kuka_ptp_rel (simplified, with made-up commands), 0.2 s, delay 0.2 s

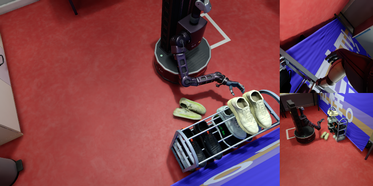R joints 45 21 -74 93 -43 -52 0, 608 9 322, 92 -38 3, 38 92 -1, 61, tips 12 2 104, 18 77 105, 3 76 105, -11 75 102, -23 75 92. Torso joints 49. Base. Camera 727 -904 1743, -38 20 -90, 60 80 -7

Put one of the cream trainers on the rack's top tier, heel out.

GRIP(80.5)
SET_thumb({thumb_x 0.0, thumb_y -1.6, thumb_z -0.5})
SET_index({index_x 0.1, index_y 1.0, index_z -0.5})
SET_middle({middle_x 0.8, middle_y 2.7, middle_z -0.3})
SET_ring({ring_x 0.7, ring_y -5.8, ring_z -20.5})
SET_little({little_x 0.9, little_y -8.1, little_z -27.0})
